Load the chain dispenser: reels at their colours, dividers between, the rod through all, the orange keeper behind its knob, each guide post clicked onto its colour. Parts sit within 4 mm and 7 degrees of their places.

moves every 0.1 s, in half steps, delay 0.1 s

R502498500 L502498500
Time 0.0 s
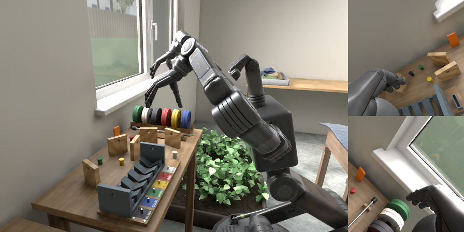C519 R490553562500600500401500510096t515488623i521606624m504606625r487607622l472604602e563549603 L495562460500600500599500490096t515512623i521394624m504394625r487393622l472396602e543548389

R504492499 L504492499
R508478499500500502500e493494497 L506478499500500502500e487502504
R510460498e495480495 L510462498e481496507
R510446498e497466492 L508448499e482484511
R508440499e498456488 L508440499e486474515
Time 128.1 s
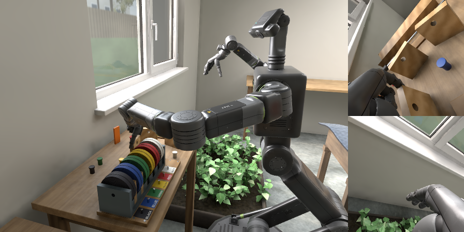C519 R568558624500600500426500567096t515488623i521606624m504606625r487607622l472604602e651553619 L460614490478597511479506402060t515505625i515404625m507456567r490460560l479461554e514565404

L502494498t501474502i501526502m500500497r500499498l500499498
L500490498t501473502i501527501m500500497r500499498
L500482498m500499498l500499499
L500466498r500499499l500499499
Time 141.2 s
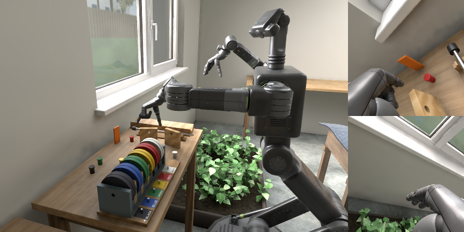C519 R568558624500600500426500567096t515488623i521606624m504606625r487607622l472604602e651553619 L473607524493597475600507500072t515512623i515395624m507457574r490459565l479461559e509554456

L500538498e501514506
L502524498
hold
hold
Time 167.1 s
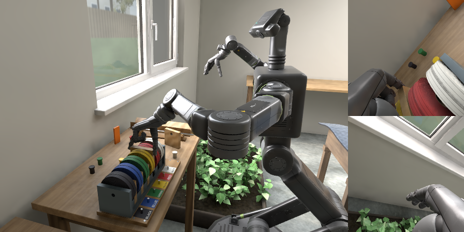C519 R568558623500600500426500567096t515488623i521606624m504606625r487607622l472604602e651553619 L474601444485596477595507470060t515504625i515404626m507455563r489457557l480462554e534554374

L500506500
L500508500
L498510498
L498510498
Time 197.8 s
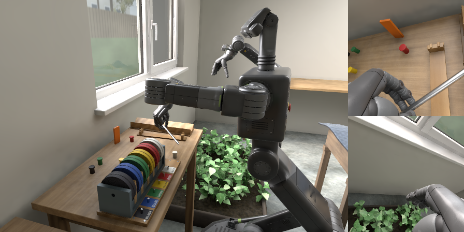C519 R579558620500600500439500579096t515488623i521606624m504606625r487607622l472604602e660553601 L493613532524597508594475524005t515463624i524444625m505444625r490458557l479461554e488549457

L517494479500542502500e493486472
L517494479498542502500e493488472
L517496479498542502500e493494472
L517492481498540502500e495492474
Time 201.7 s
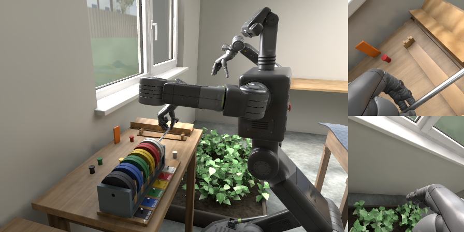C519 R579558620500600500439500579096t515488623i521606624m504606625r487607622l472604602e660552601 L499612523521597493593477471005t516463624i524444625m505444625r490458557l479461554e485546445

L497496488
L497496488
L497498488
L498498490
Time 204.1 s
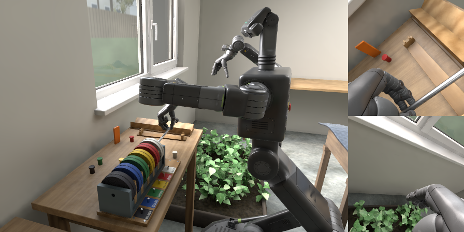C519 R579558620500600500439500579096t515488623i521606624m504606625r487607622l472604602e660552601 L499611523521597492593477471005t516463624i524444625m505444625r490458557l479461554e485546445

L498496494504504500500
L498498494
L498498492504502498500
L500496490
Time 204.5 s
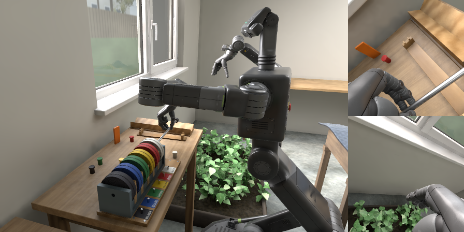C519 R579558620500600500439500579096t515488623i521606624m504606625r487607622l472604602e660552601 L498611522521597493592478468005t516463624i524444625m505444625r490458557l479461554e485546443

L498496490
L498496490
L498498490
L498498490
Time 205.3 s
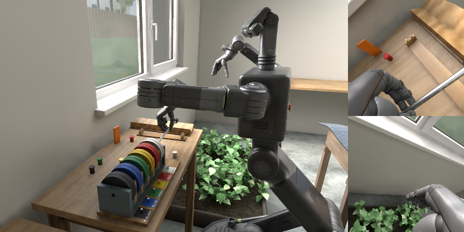C519 R579558620500600500439500579096t515488623i521606624m504606625r487607622l472604602e660552601 L498611519522597494592477468005t516463624i524444625m505444625r490458557l479461554e484547439

L497498488
L498498490
L498498492
hold
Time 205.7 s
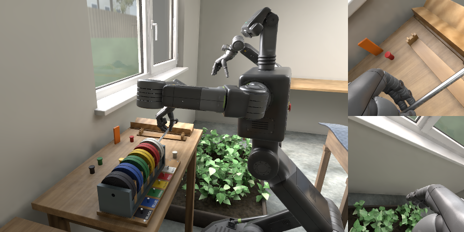C519 R579558620500600500439500579096t515488623i521606624m504606625r487607622l472604602e660553601 L497611518522597494592477468005t516463624i524444625m505444625r490458557l479461554e484547437

hold
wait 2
L493496478
L488496456
L481498439e499494434
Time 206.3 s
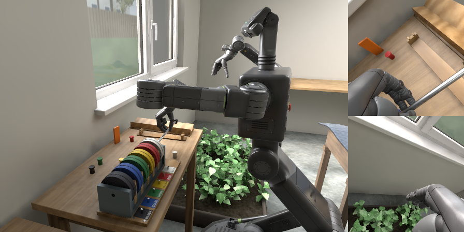C519 R579559621500600500439500579096t515488623i521606624m504606625r487607622l472604602e660553601 L497611517522597494592477468005t516463624i524444625m505444625r490458557l479461554e484547436

L479498431e503494430
L477498427e507496424
L479498427e511500423
L479496429e515500425
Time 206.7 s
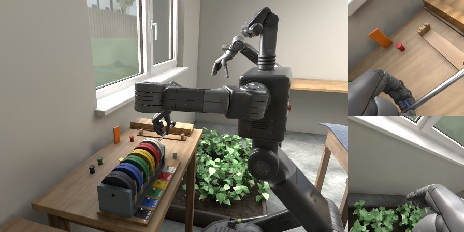C519 R579558620500600500438500579096t515488623i521606624m504606625r487607622l472604602e660552601 L492611502522597494592477468005t516463624i524444625m505444625r490458557l479461554e485546419

L479498429e517500423
L477498427e521502421
L477498429e525502421
L479496437e525498433
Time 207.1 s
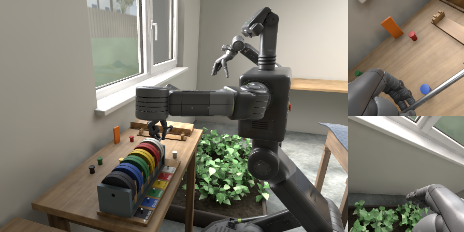C519 R579559620500600500439501579096t515488623i521606624m504606625r487607622l472604602e660553601 L488611489522597494592477468005t516463624i524444625m505444625r490458557l479461554e489547404

L484498447e524500443
L491494466
hold
hold
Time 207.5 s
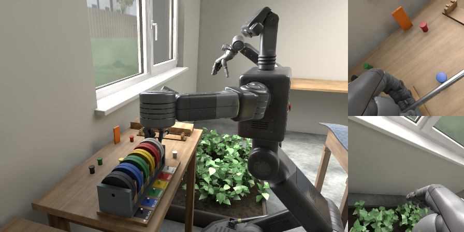C519 R579558620500600500439500579096t515488623i521606624m504606625r487607622l472604602e660552601 L486611480522597494592477468005t516463624i524443625m505443626r490458557l479461554e492547396

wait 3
L500498498t501485495i498509497m500509496l500501501
Lt500494498i499504499m500504498
Lt500501500i500499500m500499500l500499500
Li500499500m500499500l500499499
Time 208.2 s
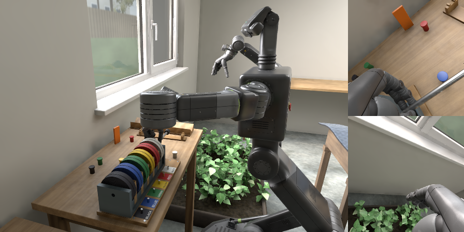C519 R579558620500600500439500579096t515488623i521606624m504606625r487607622l472604602e660552601 L486612480522597494592477468006t516464624i524443626m505443626r490458557l479462554e492547396

Lt500502500i500498500m500499500
Lt500502500m500498500
Lt500505500i500496499m500495499r500500501l501500501
Lt500505500i500494499m500493499r500502503l501500502
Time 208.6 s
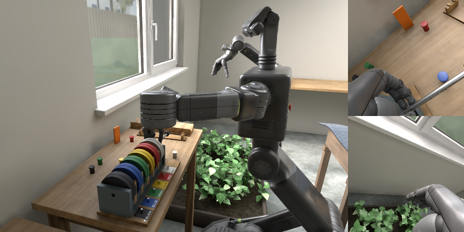C519 R579558620500600500439500579096t515488623i521606624m504606625r487607622l472604602e660552601 L486611480522597494592477468011t516466624i524440626m505440626r490458557l478461553e492547396

Lt500505501m500495500r500501506l500499504
Li499497500m501498500r500501504
Lt499502500l500500503
Lr500500502
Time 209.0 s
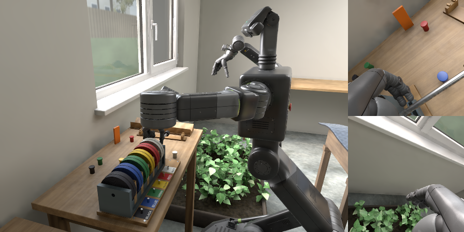C519 R579558620500600500439500579096t515488623i521606624m504606625r487607622l472604602e660552601 L486611480522597494592477468022t515472624i524435625m506435625r490460562l478461557e492547396

L500498500l500500502
L500482504498500502500r500500502
L500464510496500502500r500500502
L508466536486502509500r500500502
L513480564475502513500l501500500
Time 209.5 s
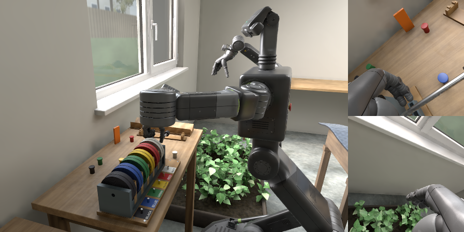C519 R579558620500600500439500579096t515488623i521606624m504606625r487607622l472604602e660552601 L486608481521597493592478468023t515472624i523435625m506435625r490460564l478461559e492545398

L518494587467500517500e459466668
L518498593463500520500
L518498593463500522500
L520496591463500522500
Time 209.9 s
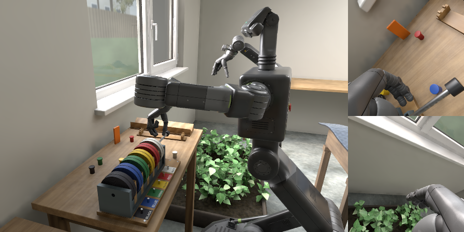C519 R579559620500600500439500579096t515488623i521606624m504606625r487607622l472604602e660553601 L488606495511596474594481472023t515472624i523435625m506435625r490460566l479461559e485540425

L522498589465500519500e531472669
L520502587465500519500e551470668
L517514579471502517500
L517532565479502515500
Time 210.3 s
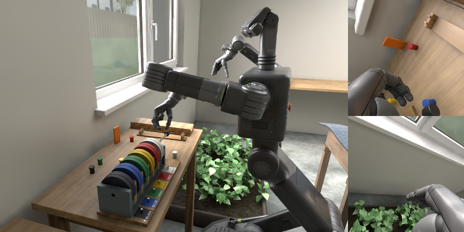C519 R579558620500600500439500579096t515488623i521606624m504606625r487607622l472604602e660552601 L492606514498586448596489476023t515472624i523435625m506435625r490460566l479461559e493535465

L509538532488502508500
L500532500
L491518476
L491506466
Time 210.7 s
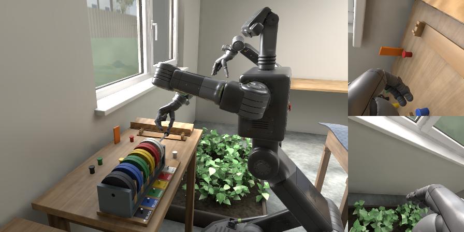C519 R579559621500600500439501579096t515488623i521606624m504606625r487607622l472604602e660552601 L493611520493581442597492476023t515472624i523435625m506435625r490460566l479461559e496539472

L486500453
L481498437e478486449
L477498423e475480435
L474498417t499500501
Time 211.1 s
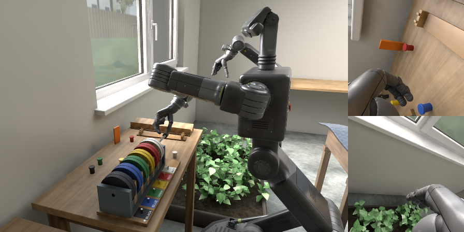C519 R579559621500600500439500579096t515488623i521606624m504606625r487607622l472604602e660552601 L491613511493581442597492476022t516472624i523435625m506435625r490460566l479461559e492538465

L474498415
L476500415
L476498417t499500500
L475498419e489486422
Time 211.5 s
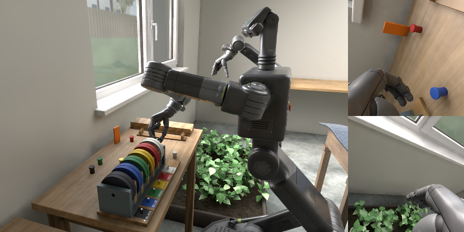C519 R579558620500600500438500579096t515488623i521606624m504606625r487607622l472604602e660552601 L485613494493582443597492476022t515472625i523435625m506435625r490460566l479461559e487535447

L477498427e493488430
L482500441e496492442
L488500456e498496460
L491498470
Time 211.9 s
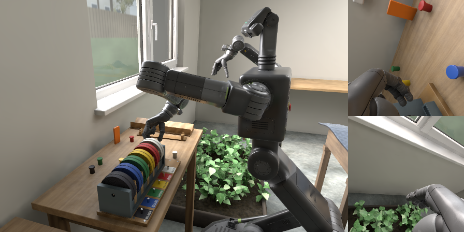C519 R579558620500600500439500579096t515488623i521606624m504606625r487607622l472604602e660553601 L481613482493582443597492476022t515472625i523435625m506435625r490460566l479461559e486534437

L495498484
Lt497500499
L500502502t495500499
L503502514
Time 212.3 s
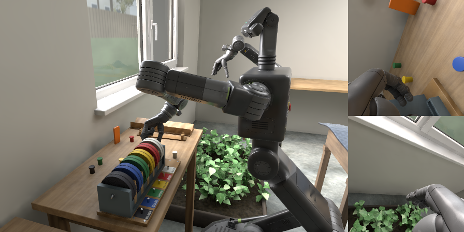C519 R579559621500600500439500579096t515488623i521606624m504606625r487607622l472604602e660553601 L481612479493582443597492476022t519471625i523435625m506435625r490460566l479461559e486533433

L505500516t494500500
Lt498500500
Lt501500500
hold
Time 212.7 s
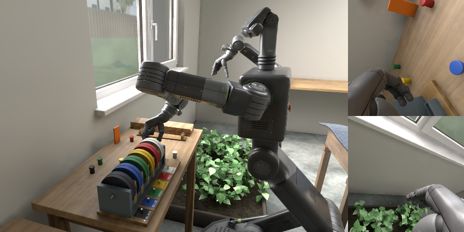C519 R579558620500600500438500579096t515488623i521606624m504606625r487607622l472604602e660553601 L481612481493581442597492476022t513472624i523435625m506435625r490460566l479461559e486534436

hold
hold
hold
L498500500
hold
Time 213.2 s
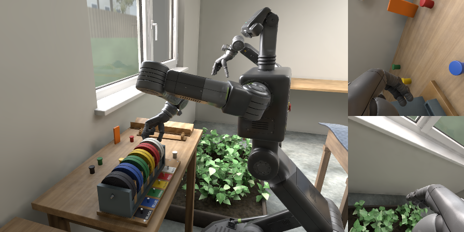C519 R579558620500600500439500579096t515488623i521606624m504606625r487607622l472604602e660553601 L481612481493581442597492476022t514472624i523435625m506435625r490460566l479461559e486534436

hold
L500500498
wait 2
Li500499501
Lt500507502i499491503m499507495
Lt500521503i497477503m499518481
Lt501533500i495468499m499519466
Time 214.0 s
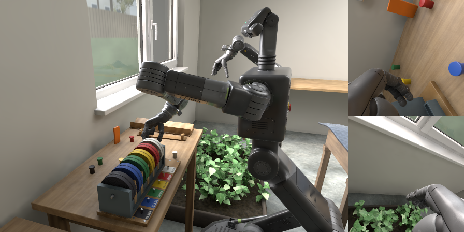C519 R579558620500600500439500579096t515488623i521606624m504606625r487607622l472604602e660553601 L481613481493581442597492476025t514473624i523431626m506437624r490460566l479461559e486534436

Lt501532497i493471496m499511461
Lm500504474
Lm501502489
Lm501501494
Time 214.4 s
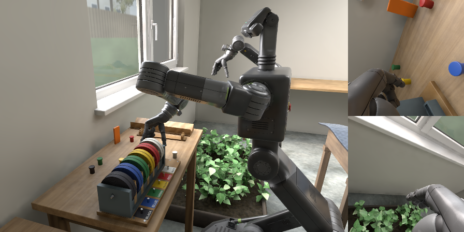C519 R579558620500600500439500579096t515488623i521606624m504606625r487607622l472604602e660553601 L481613481493581442597492476070t515511624i516395624m505456579r490460566l479461559e486534436

hold
hold
hold
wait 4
L496476500500502498500t500498501i500508502
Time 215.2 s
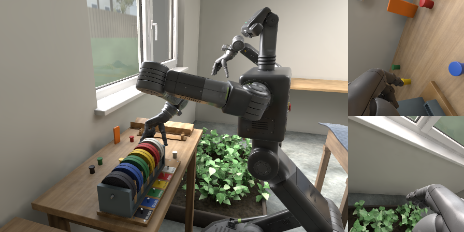C519 R579558620500600500439500579096t515488623i521606624m504606625r487607622l472604602e660553601 L481613481493581442597492476072t515512623i516395624m506457575r490460566l479461559e486534436

L492454504502508498500t500493502i500514502
L483452515504520498500t500489501i500516501
L473470525504532498500t500488501i499510500
L463486532504540496500t500490500e503488478
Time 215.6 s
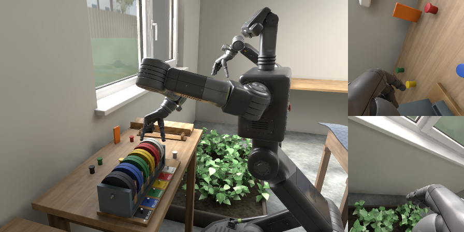C519 R579558620500600500439500579096t515488623i521606624m504606625r487607622l472604602e660553601 L479606483489582444594491468054t515503625i516411626m506457575r490460566l479461559e487530432

L461494532504542496500t500499500e503492478
L461498532506542496500t500497500i501508500m500500498r500500499l500500499e503494476
L461500532506540496500t500500499i500501500m500500499r500500501l500501500
L461496532506542496500t500498500
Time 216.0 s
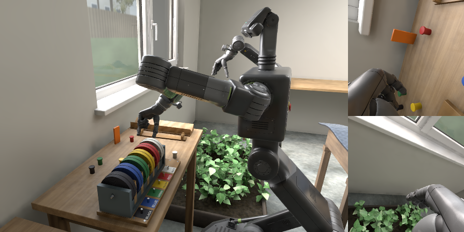C519 R579559620500600500439501579096t515488623i521606624m504606625r487607622l472604602e660553601 L472605489478584450583489446047t515498625i515415626m506457574r490460565l479461559e487529429

L461498532506542496500t500497500m500500501l500500501
L461498532506542496500
L459498532506542496500
L459498532506542496500
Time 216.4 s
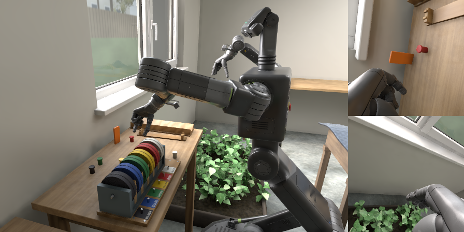C519 R579558620500600500439500579096t515488623i521606624m504606625r487607622l472604602e660553601 L463605497467586461562489423044t515494625i515414626m506457574r490460567l479461560e487531423

L461498530506542494500
L461498530506542494500e501502488
L461498530506542496500
L461498530506542496500
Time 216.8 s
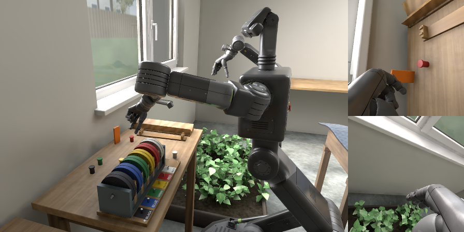C519 R579558620500600500439500579096t515488623i521606624m504606625r487607622l472604602e660553601 L455605504462589474538490408044t515494625i515414626m506457574r490460567l479461560e487532420

L461498530506542496500
L459498530506542496500
L459496532506542496500
L457496532506542496500
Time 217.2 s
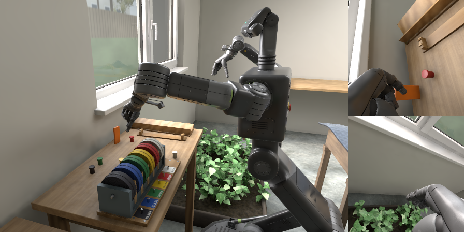C519 R579558620500600500439500579096t515488623i521606624m504606625r487607622l472604602e660553601 L449605510459590487514492401044t515494625i515414626m506457574r490460567l479461560e487533420

L457496530506542496500
L457498530506542496500
L459498530506542496500
L459498530504542496500
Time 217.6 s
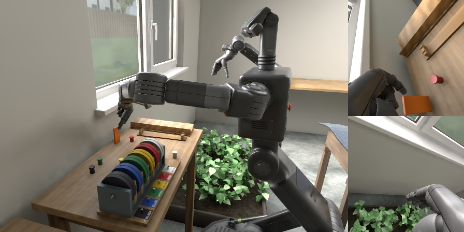C519 R579558620500600500439500579096t515488623i521606624m504606625r487607622l472604602e660553601 L439605518461592503483496402044t515494625i515414626m506457574r490460567l479461560e484544426

L461498528504540498500
L469498523504534498500
L479500515504524498500
L488498506
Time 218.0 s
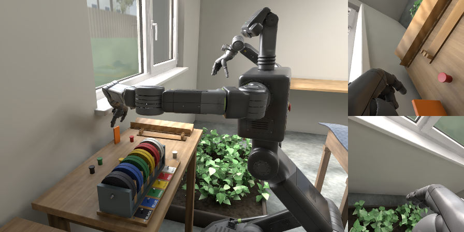C519 R579559621500600500439500579096t515488623i521606624m504606625r487607622l472604602e660553601 L433605524466593514460499408044t515494625i515414626m506457574r490460567l479461560e484553437

L496498500502506500500
hold
hold
hold
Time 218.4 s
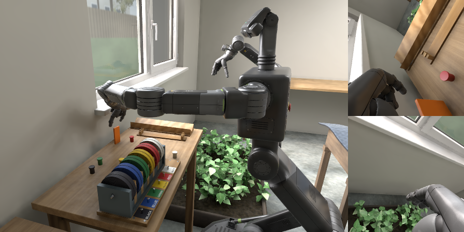C519 R579558620500600500439500579096t515488623i521606624m504606625r487607622l472604602e660553601 L432605525467593517456500410044t515494625i515414626m506457574r490460567l479461560e484553438

hold
hold
L502496496
hold
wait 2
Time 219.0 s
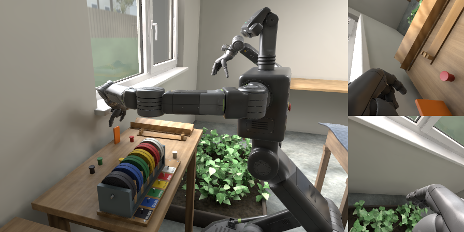C519 R579558620500600500439500579096t515488623i521606624m504606625r487607622l472604602e660553601 L432604525467593517456500410044t515494625i515414626m506457574r490460567l479461560e484553438

L500516500t500499500i500502500
L498534500t500497500i500504500
L500546500i500504500
L500540498t500497500i500504500e500516506
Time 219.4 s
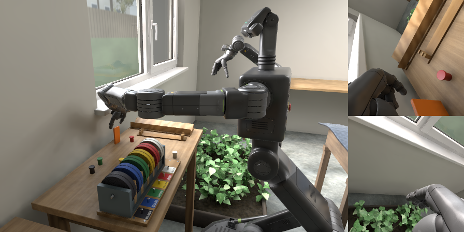C519 R579558620500600500439500579096t515488623i521606624m504606625r487607622l472604602e660553601 L432609525467593516456500410041t515492625i515417626m506457574r490460567l479461560e484555439

L500524498t500497500i500505500
Li500505500
Lt500497500i500505500
Lt500497500i500505500
